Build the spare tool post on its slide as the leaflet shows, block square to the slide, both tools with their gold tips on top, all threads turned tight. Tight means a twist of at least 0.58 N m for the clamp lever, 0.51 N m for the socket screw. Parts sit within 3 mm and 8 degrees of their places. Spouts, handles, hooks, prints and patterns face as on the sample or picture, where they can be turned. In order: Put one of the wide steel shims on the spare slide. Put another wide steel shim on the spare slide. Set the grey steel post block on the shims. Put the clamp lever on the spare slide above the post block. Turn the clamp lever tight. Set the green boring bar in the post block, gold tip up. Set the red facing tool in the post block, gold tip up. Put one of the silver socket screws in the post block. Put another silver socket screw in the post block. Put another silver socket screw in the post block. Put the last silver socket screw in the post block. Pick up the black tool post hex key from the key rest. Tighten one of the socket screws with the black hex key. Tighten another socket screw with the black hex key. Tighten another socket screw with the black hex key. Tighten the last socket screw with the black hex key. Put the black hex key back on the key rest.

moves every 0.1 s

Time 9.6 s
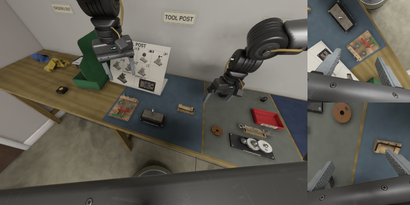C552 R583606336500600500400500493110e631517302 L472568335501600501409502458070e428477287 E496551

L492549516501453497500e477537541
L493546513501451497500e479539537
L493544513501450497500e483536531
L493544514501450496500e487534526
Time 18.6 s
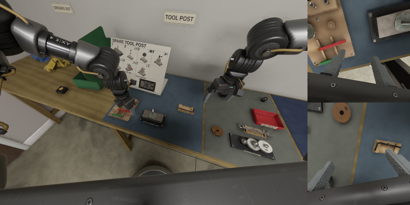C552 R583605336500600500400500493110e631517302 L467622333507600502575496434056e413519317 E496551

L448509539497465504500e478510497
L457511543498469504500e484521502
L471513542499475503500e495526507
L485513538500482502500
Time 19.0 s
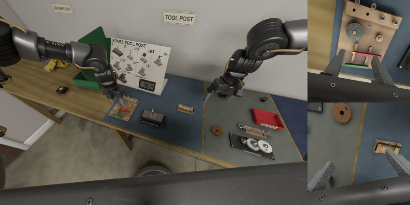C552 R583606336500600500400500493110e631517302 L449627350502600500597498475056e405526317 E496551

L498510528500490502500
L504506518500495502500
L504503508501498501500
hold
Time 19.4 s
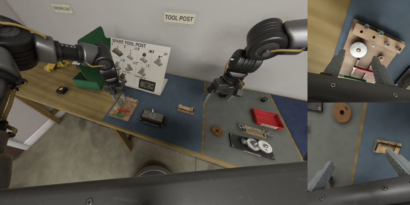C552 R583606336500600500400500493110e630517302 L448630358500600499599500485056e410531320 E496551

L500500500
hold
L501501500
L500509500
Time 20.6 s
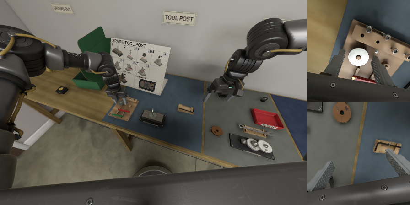C552 R583606336500600500400500493110e631517303 L448639358500600500599500485056e410537322 E496551

L499500500500500500460
L500500500500500500460
L500500500500500500490
L500500500500500500490
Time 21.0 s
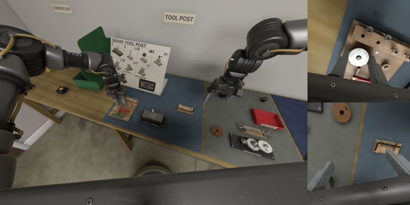C552 R583606336500600500400500493110e631517302 L448639358500600500599500485040e410537321 E496551

L500500500500500500490
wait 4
L500492500
L502484499
L512477494500501500500
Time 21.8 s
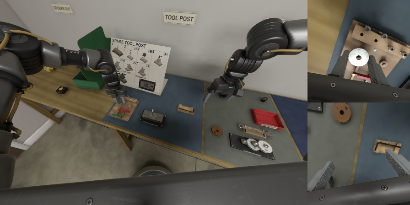C552 R583606336500600500400500493110e631517302 L449635358500600500599500485040e410535321 E496551

L524474487500502500500
L540472480500504500500
L551472474499505500500e529478501
L557474471499506500500e536479501
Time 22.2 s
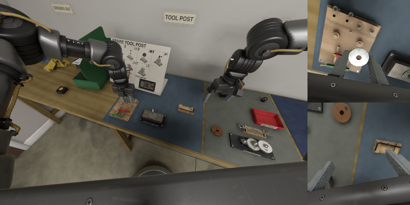C552 R583606336500600500400500493110e631517302 L466623349500600500598500479040e417527321 E496551

L559476470500506500500e539482501
L558480470500506500500e541485500
L557483471500506500500
L551489473499505500500
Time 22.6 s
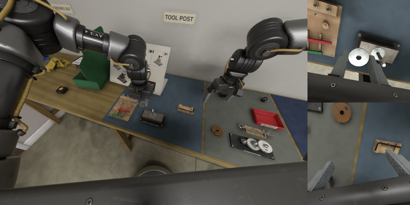C552 R583605336500600500400500493110e631517302 L490615337499600501596501471040e435520321 E496551

L544493477499504500500
L530500485
L516505492500501499500
L506504497
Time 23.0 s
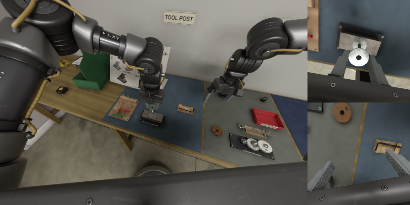C552 R583606336500600500400500493110e630517302 L501616331500600500595500468040e446520321 E496551

L501501499
hold
hold
L501504500
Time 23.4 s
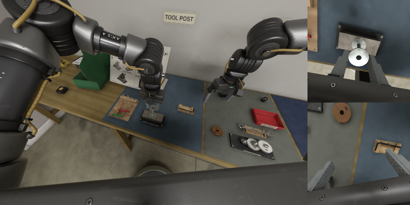C552 R583605336500600500400500493110e631517302 L502616331500600500595500468040e446520321 E496551

L500507500
L500509500
L500508500
L500505500
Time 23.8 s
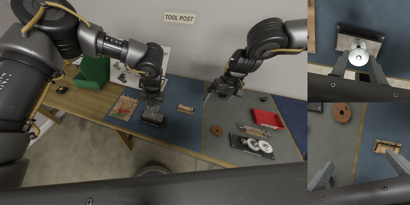C552 R583605336500600500400500493110e631517302 L502619331500600500595500468040e447523321 E496551

hold
hold
L500510499
L500520500
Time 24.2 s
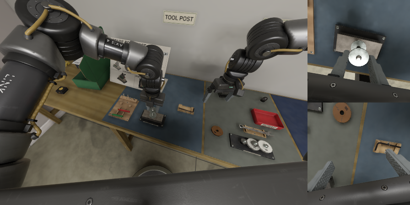C552 R583605336500600500400500493110e631517303 L502622331500600500595500468040e447524322 E496551

L500527500
L500526500
L500521500
L500514500500500500510
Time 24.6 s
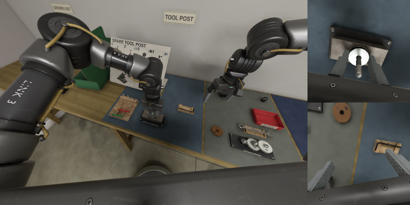C552 R583605336500600500400500493110e631517302 L502632331500600500595500468040e448532324 E496551

L500507500
hold
hold
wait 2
R507502506501509500470 L500493500
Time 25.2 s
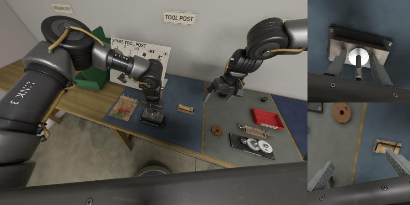C552 R583605336500600500400500493110e631517302 L502633331500600500595500468050e449533324 E496551

R515504513501519500500 L500487500
R523507519502532500500 L500482500e499484496
R527508522503542501500 L499479500500499500500
R527508522504548501500 L496471501501491498500
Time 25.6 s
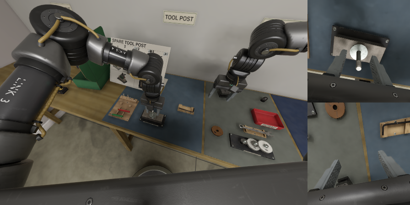C552 R591608343500600503406499535080e634521301 L502626331500600500595500468050e448527323 E496551

R524507521504549502500e508509496 L491464502502481495500
R522507520505549502500e506508497 L481458503501470492500
R520506519505549503500e506509497 L472457504500461489500
R519506518504549503500 L467462506499457488500
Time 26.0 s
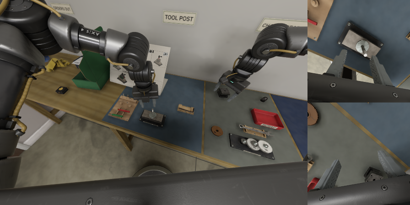C552 R601611352500600509452492587080e637526300 L495610333510599504599489508050e430519320 E496551

R520506518504549504500 L466467507497456487500
R520507518505549505500 L466472507495457486500e436498483
R520507517505549506500 L466474507494457485500e438501479
R520507517505549507500 L465476506492457485500e440506477
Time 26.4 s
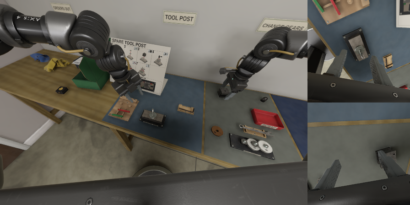C552 R610614359501599514522486597080e639530299 L480597335526596510571474565050e404518313 E496551

R520507518505549508500 L463478506490458484500e442510474
R520508519505548508500 L462480506489459483500e444512470
R521509519505549508500 L460480507487459482500e446514466
R522510520505548509500 L457481508486462482500
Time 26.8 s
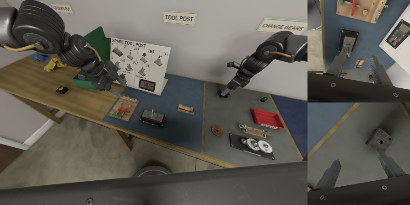C552 R618618367502598520581487558080e641535299 L465588338541590516514476596050e380523301 E496551

R523511522505546510500 L456483508486465483500
R523513520505541509500 L458488507487472486500
R519513518504533508500 L465492506490480490500
R514512513503522505500 L476499504493487493500
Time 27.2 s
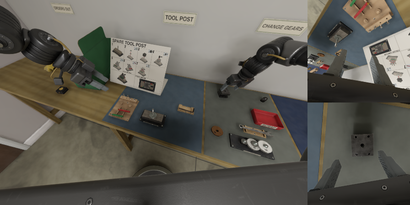C552 R628623375502597524600497502080e641541301 L448583341552583520470495595050e364530287 E496551

R508509509502513503500e497503504 L486504502496492496500
R503505504501506501500 L494504501
R500501501
R500500499500500500500
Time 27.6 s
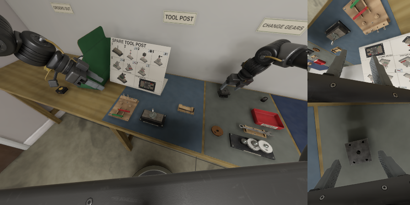C552 R629625378503597526599500489080e640542302 L444583342553582521463500593050e362532284 E496551

hold
hold
hold
R500507502
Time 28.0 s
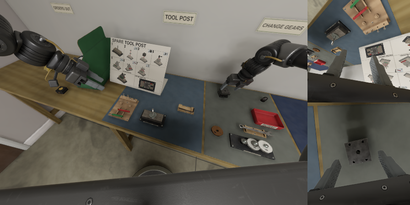C552 R629625378503597526599500489080e640542302 L444583342553582521464500593050e361532285 E496551

R500516504
R500522506
R501524507
R501520506
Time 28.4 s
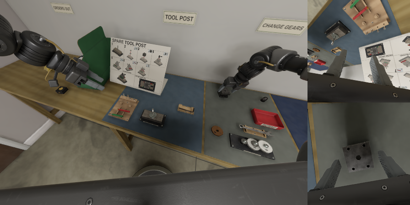C552 R630633380503597525599500489080e638546305 L444583342553582521464500593050e361532284 E496551

R501514504
R500507502
hold
hold
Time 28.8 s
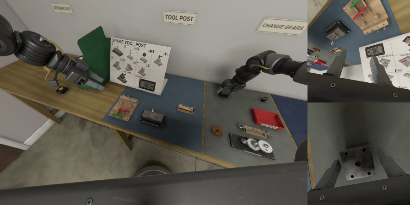C552 R630637381503597526599500489080e637548306 L444583342553582521464500593050e362532285 E496551

R500499500500500500460
R500500500500500500460
R499500500500500500460
R499500500500500500460
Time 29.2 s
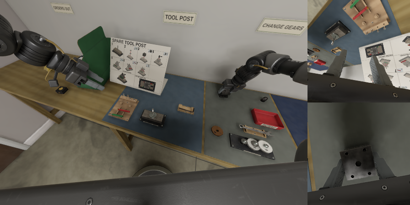C552 R630637381503597525599500489056e637548306 L444583342553582521464500593050e362532285 E496551

R500499500500500500460
R500499500500500500490
R500499500500500500490
R500499500500500500490
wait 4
R500490500
R498480499500499500500
R488471496500494499500
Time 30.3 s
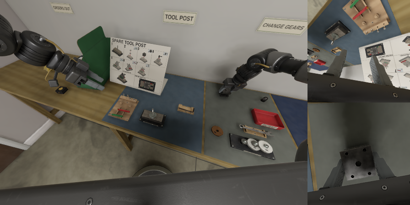C552 R629634381503597525599500490056e637547305 L444583342553582521464500593050e361532284 E496551

R475467490498488497500
R459468484496480496500e495478502
R447473480495473495500e491477505
R440479477494467495500e487477508
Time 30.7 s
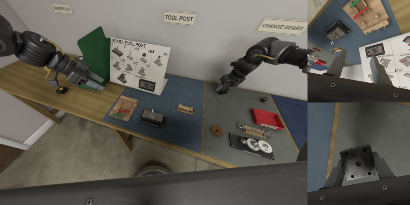C552 R615623375502598521598495517056e635539306 L444584342553582521464500593050e361532284 E496551

R440482476493463495500e482482513
R440483475493460495500e479483515
R439485475493457496500e474481517
R437486475493454497500e470481519
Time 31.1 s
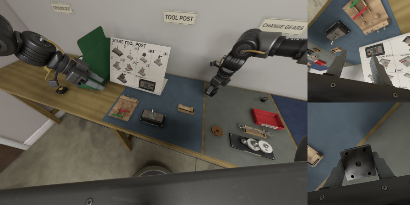C552 R590617365499599512574493567056e627531312 L444583342553582521464500593050e361532284 E496551

R437487474492453498500e467483520 L499500499
R438487474493452499500e465484519
R439489475493452501500e463485518
R438489475493452503500e460486517
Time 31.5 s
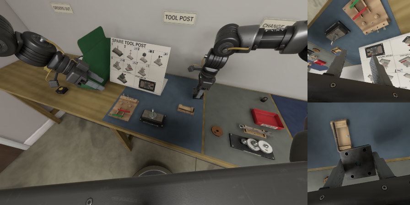C552 R565613355497600500515501599056e613525320 L444584342553582521464500593050e361532284 E496551

R438490475494452504500e458487516
R438490474494453505500e457490515
R437490474495455506500e455492514
R437492474495458507500e453494512
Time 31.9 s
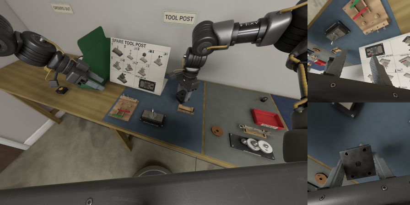C552 R539610345495599488450507586056e595521326 L444584342553582521464500593050e362532284 E496551

R438494475495461508500e452495510
R441495476496465508500e453497508
R443496478497470507500e454498506
R450498480498476506500e459501504
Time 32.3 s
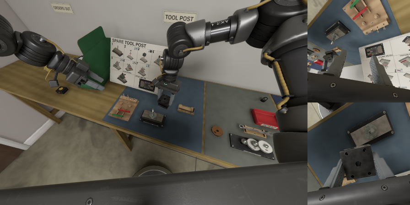C552 R515609335493598479413504550056e576520330 L444584342553582521464500593050e362532284 E496551

R460500484498482505500e466502502
R473501489499489504500e478503501
R485502494499494502500e487503501
R494501497e494502501
